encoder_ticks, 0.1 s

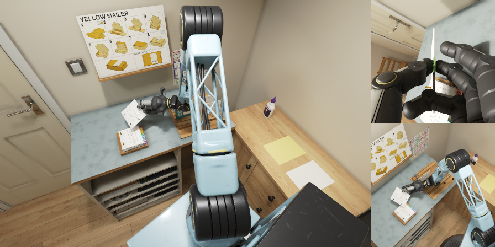R joints 33 50 4 114 104 63 -14, 764 -132 164, 74 58 -33, 7 -57 -82, 0, tips 0 -9 175, 30 19 178, 0 10 175, -30 -25 119. Torso joints 618. Camera 0 154 906, 51 -41 -76, -63 -78 0
2429,2615,2090,3348,3235,2763,1891,0,0,-9,175,30,19,178,0,10,175,-30,-25,119,618

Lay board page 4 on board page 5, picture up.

2447,2632,2125,3435,3313,2806,1864,0,0,4,168,30,18,178,0,-10,164,-30,-25,119,618
